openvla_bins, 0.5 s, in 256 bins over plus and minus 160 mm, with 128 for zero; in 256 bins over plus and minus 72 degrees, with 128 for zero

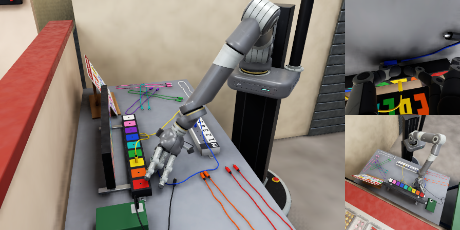R -79 204 1121, -56 80 22, 7 32 -95, 5, tips 0 -16 158, 30 123 159, 0 13 160, -30 125 157. Base. Camera 1535, -1 -88 -48

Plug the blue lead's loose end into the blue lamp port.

135 129 134 128 128 128 10 128 128 128 128 128 128 128 128 128 128 128 128 128 128 128
